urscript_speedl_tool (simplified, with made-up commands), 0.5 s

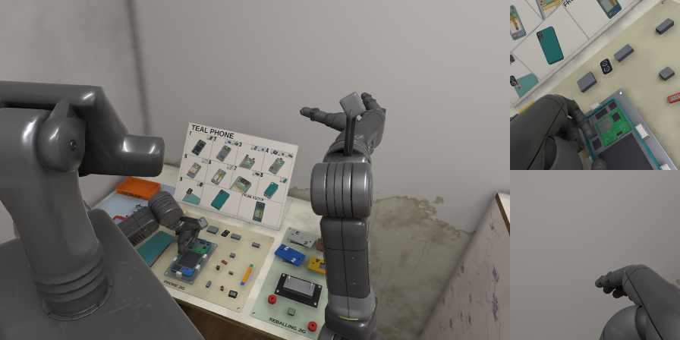R 156 223 568, -32 0 95, 94 -10 32, 96, tips 15 -12 123, 21 106 124, 4 106 125, -13 107 122, -28 104 102. L -167 787 765, -5 99 -13, -34 -14 -93, 16, tips 17 -25 107, 17 -68 108, 6 -44 74, -10 -40 66, -22 -39 60. Base. Camera 814, 3 54 84, 100 -5 0

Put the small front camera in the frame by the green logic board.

right: speedl(in_tool([0.001, 0.000, -0.003, 0.00, 0.00, 0.00]), a=5)
right: rq_move(0)
right: set_thumb([0.000, 0.000, 0.000])
right: set_index([0.000, 0.000, 0.000])
right: set_middle([0.000, 0.000, 0.000])
right: set_ring([0.000, 0.000, 0.000])
right: set_little([0.000, 0.000, 0.000])
left: speedl(in_tool([0.155, 0.035, -0.004, 0.23, -0.01, 0.00]), a=5)
left: rq_move(247)
left: set_thumb([0.000, 0.000, -0.003])
left: set_index([0.003, 0.017, -0.005])
left: set_middle([0.000, 0.000, -0.002])
left: set_ring([0.000, 0.000, 0.000])
left: set_little([0.002, 0.000, -0.002])
set_base([0.000, 0.000, 0.000])
